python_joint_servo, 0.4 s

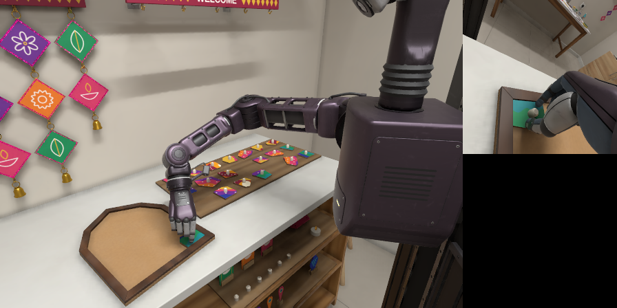R joints 86 32 -104 87 125 -60 -79, 453 -28 788, 1 1 -100, -48 88 1, 12, tips 13 21 105, 12 56 106, 6 36 62, -8 34 55, -18 33 50. Torso joints 558. Base. Camera 204 484 1255, 23 -88 -40, -97 -24 -3
arm.servo_j([1.496, 0.551, -1.819, 1.518, 2.186, -1.043, -1.372])
arm.gripper.move(0.012)
arm.move_thumb(0.013, 0.021, 0.105)
arm.move_index(0.012, 0.056, 0.106)
arm.move_middle(0.006, 0.036, 0.062)
arm.move_ring(-0.008, 0.034, 0.055)
arm.move_little(-0.018, 0.033, 0.050)
torso.move(0.558)
base.move(0.000, 0.000, 0.000)

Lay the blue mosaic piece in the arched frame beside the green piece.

arm.servo_j([1.517, 0.559, -1.808, 1.531, 2.192, -1.061, -1.356])
arm.gripper.move(0.014)
arm.move_thumb(0.013, 0.020, 0.105)
arm.move_index(0.012, 0.058, 0.106)
